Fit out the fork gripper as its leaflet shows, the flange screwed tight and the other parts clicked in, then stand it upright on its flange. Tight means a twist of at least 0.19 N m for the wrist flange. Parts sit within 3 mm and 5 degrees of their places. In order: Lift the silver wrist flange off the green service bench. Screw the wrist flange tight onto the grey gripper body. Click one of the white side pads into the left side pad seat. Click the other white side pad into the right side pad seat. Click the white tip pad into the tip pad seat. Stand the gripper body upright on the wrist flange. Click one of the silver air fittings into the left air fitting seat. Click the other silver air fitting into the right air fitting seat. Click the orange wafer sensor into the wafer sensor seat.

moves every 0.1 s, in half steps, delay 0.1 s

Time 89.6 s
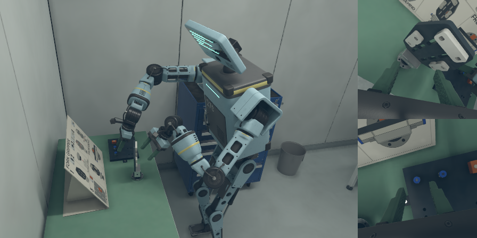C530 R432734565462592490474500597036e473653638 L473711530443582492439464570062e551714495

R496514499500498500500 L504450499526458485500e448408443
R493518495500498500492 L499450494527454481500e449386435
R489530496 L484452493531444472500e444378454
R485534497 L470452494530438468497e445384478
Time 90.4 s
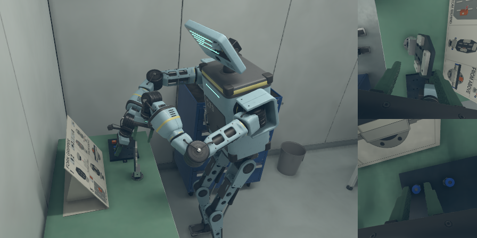C530 R428745564463592490472500596025e475661634 L466691529483598497402483490059e527674488

hold
hold
hold
hold
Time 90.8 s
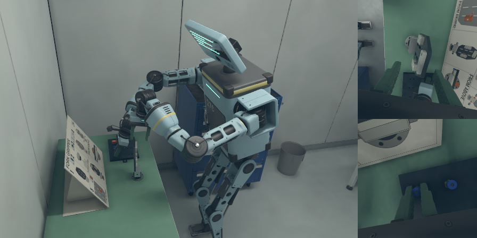C530 R427745563463592490473500596013e475662633 L465690529485599499402485485059e527673488

hold
R500498500 L496504499499500496496
R500492500 L491510498500500492486e493486503
R500480500 L485518499502502487500e493476503
R500470500498502500500 L483524497503502485489e491474506
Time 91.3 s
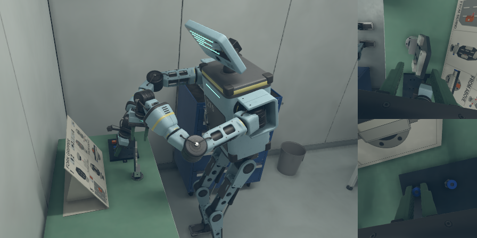C530 R427745563463592490473500596013e474661634 L464692528488599499402488485045e526672489

R504462497491506498500 L484534499504502487500e493480505
R511466496482514493500 L487542498502500489496e494488503
R520470490469526488500 L491540498501500494500e500492498
R528480485458534482500 L496534499e503494493
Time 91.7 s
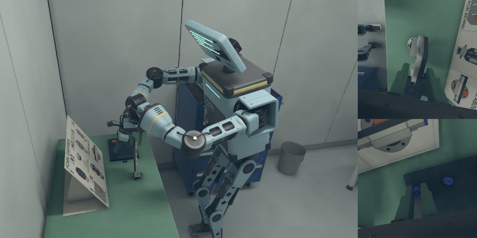C530 R429737562465592484480510598013e473657640 L460700528499600501401499486030e524667490

R533494481450540473500 L500526500e505500493
R537502481445546466500 L500516500
R539504480445548460500 L500506500
R541506480447546455500 L500502500500500500470
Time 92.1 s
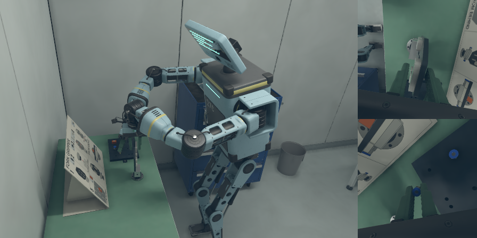C530 R436736558475588459517546587013e473663652 L460705528499600501401500487030e525668489

R541504480448542451500e509546549
R539502482451540446500
R539500482454538442500
R541502482458534439500
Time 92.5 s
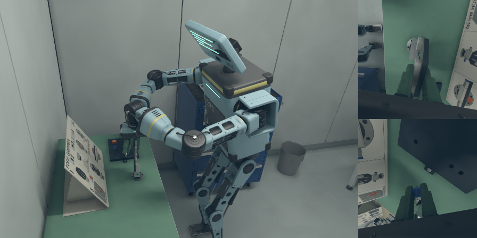C530 R444736555487576437556558559013e475671660 L460705528499600501401500487016e525668489

R541502482461532434500
R541500482462528432500 L500502500
R539504482467522435500 L500506500
R535506479473516442500 L500512500
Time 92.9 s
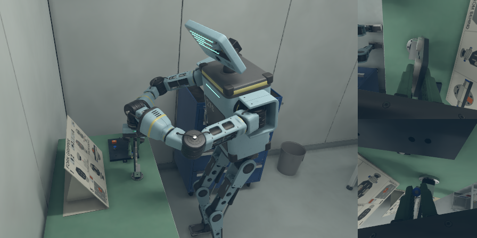C530 R453736551502557418590534526013e480685665 L460705528499600501401500487016e525668489

R526510477479510455500 L500518500
R520512476486506468500 L500526500
R510512478492504481500 L500532498
R503510483 L500536498
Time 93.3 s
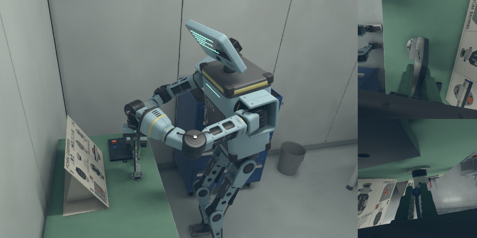C530 R459738546511540409599504514013e486698663 L460705528499600501401499487016e525668489

R498506492 L500538498
hold
hold
R495498497
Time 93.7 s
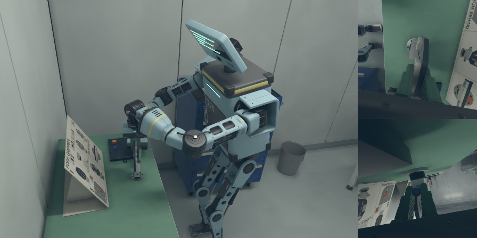C530 R460740544512539409599501513013e487700661 L460705528499600501401499487016e525668489

hold
hold
R493498497
R491496496
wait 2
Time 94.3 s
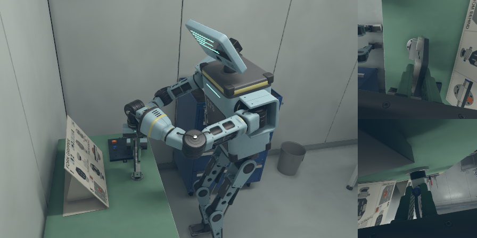C530 R460739544512539409599501513013e487699661 L460705528499600501401499487016e525668489

hold
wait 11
R498504490
R501506482500498498500
R501508475
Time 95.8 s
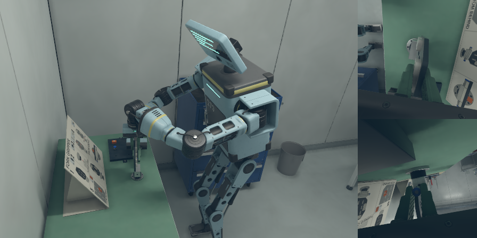C530 R460739542512539409599501513013e487700659 L460705528499600501401499487016e525668489

R501508473
R502506477
R501502482
R499502482
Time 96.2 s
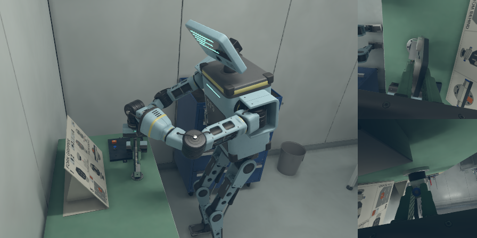C530 R461740538513539409599501514013e487701655 L460705528499600501401499487016e525668489

R498502480
R500502480
R501502473e496496478
R500502469e497496474
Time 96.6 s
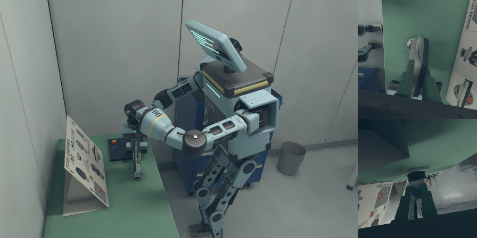C530 R461740536513539409599501514013e487701653 L460705528499600500401499487016e525668489

R501502465e499500474
Re501502475
hold
hold
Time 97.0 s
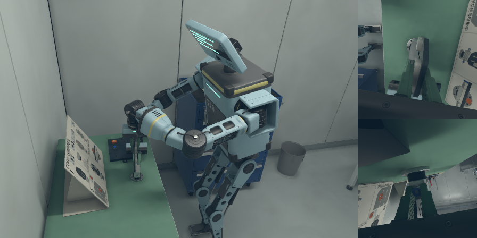C530 R461740535513539409599500514013e487700651 L460705527499600500401499486016e525668489

hold
R501500482
R500500490
R499500496
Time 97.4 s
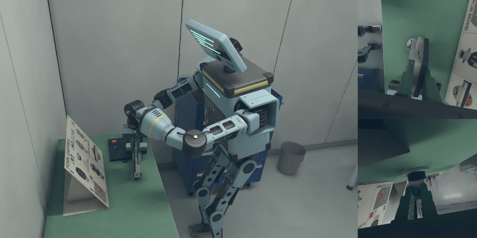C530 R461740535513539409599500514013e487700651 L460705527499600500401499486016e525668489

R498500500
R498500502
L501538506
hold
hold
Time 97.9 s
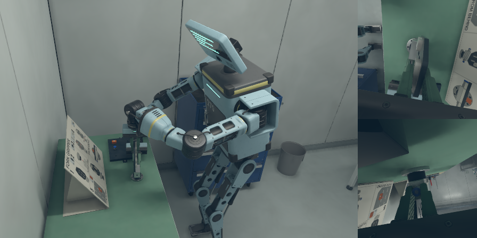C530 R461740535513539409599501514013e487700652 L460705527499600500401499487016e525668489

R498500502500498500500
hold
hold
hold
R498502500500500500500
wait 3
R498502500500500500512
hold
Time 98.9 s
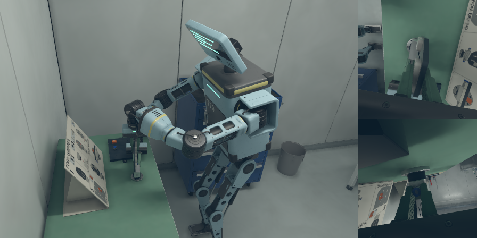C530 R461740535513538409599501514014e487700652 L460705527499600500401499487016e525668489

hold
hold
R496502503
R494496513 L501534504
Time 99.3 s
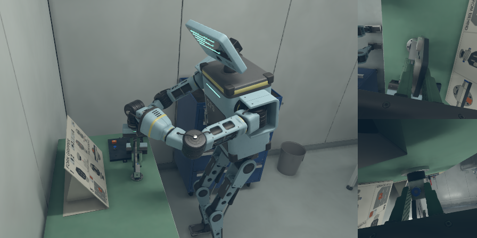C530 R461740535513538409599501514025e487700652 L460705527499600500401499487016e525668489

R493488526 L501530506
R490474541500498500500 L499522506
R486464554503498504500 L499514506
R481458559505496517500 L501504504
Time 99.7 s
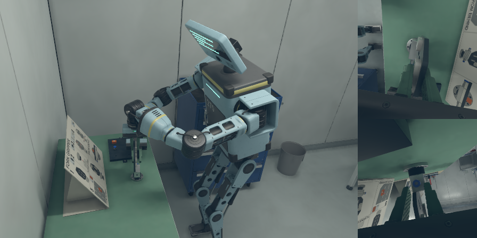C530 R459735543513539409599502515025e485697661 L460705528499600500401499487016e525668489

R478464555512494530503 L501496504502502500500e501488496
R472478546519490545500 L501490504502512500500
R467492539525484558505 L500486502502524500500
R464506535533478565500e474430505 L502490502500544500500
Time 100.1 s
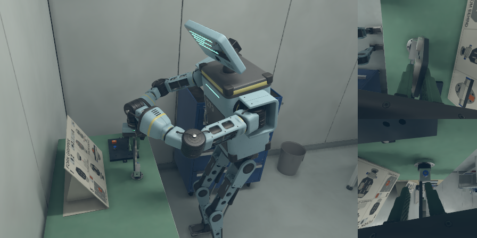C530 R454729553506551414594526521031e482687669 L460704528499600500400499493016e525666489

R462514536537474566500e477432494 L503496504500566500500
R462516536541470563500e481440487 L503500504500584500500
R462512534542466561505e484448483 L503498504500594500500
R462512534546462558500e485454476 L505500505500600498500
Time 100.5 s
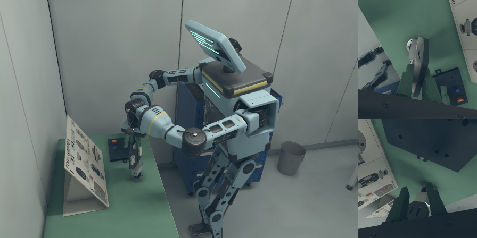C530 R445731561489574434560558555036e476670668 L461703529498600500415498552016e525664488

R462514536549460554503e486456472 L505500505500600498500
R462512538552458549500e488458468 L503500506500602500500
R462510538553456545500e491460463 L503498504500602500500
R462508538555452540500e492462457 L504498501500602498500
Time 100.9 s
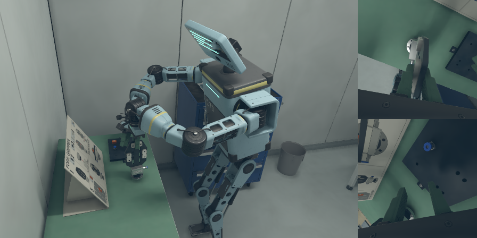C530 R437733568477587456522549585039e474663664 L461703530498600501465499594016e525663487

R464506535555454534504e493466454 L506498499500600498500
R470510532552460527500e496474456 L506502499500600500500
R474506525543466520500 L506498497500600500500
R483502518531476512500 L505496495498602500500
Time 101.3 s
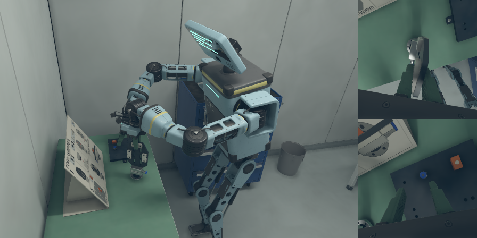C530 R429733576464592484480510597043e472655653 L462703529499600502547499588016e526661486

R492504512520486506500 L506498497498600498500
R497504507509494502500 L504498499500594498500
L504498499500582500500
L504504499500562500500e505494493
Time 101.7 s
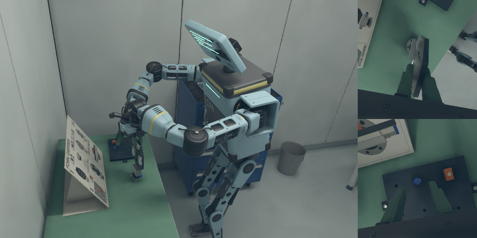C530 R427734578462592490473500596043e472654651 L463703529499600501593500538016e527661485

R502502500 L504510497500542500500
L502514498500520500500
L502518500500506500500
L500524500500502500500
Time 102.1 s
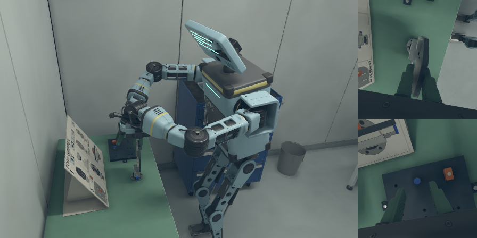C530 R427734578462592490473500596043e472654651 L463705529499600502598501519016e527661484

L500532500
L502536498
L502538498
hold
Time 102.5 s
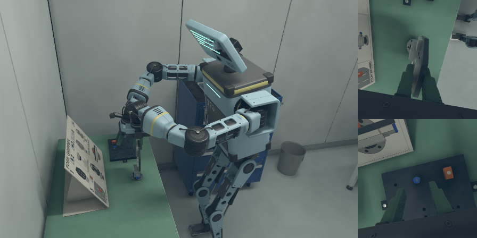C530 R428734578462592489473500596043e473654651 L463705529499600501598501518016e527661485

hold
hold
hold
hold
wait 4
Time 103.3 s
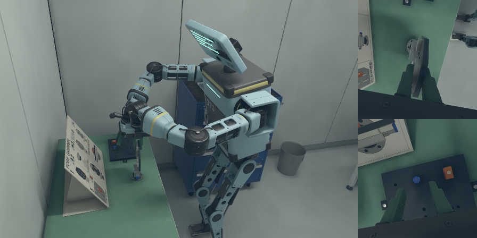C530 R428734578462592489473500596043e472655651 L463705529499600501598501518016e527661485

R491508498500500500493
R487520494500500500485
R484532493
R482536493
R483534495
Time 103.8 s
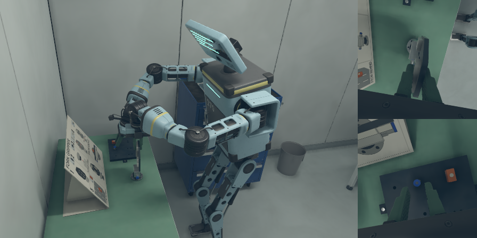C530 R426738577462592489474500596028e472657649 L463705529499600501598501518016e527661485

R485530495500498500497
R489522496
R493514495
R493508497
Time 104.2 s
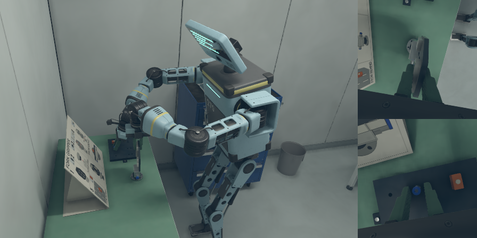C530 R424745577462592489473500596025e473662646 L463705529499600501598501518016e527661485

hold
hold
R498500498500500500475
hold
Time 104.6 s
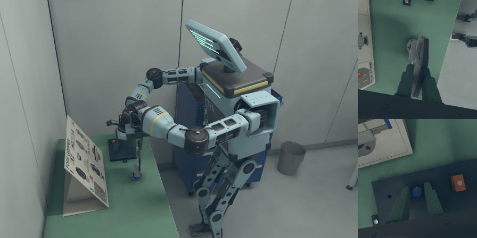C530 R423745577462592489473500596025e473663646 L463705529499600501598501518016e527661485

hold
hold
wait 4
R498504498e501494494
Re501494494
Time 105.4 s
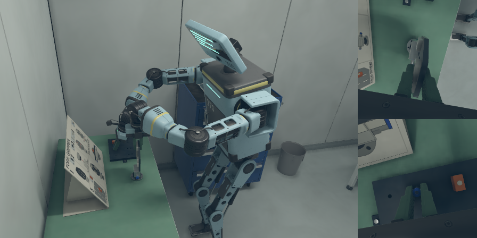C530 R423745577462592489473500596013e473662646 L463705529499600501598501518016e527661485

R500504498
hold
hold
hold
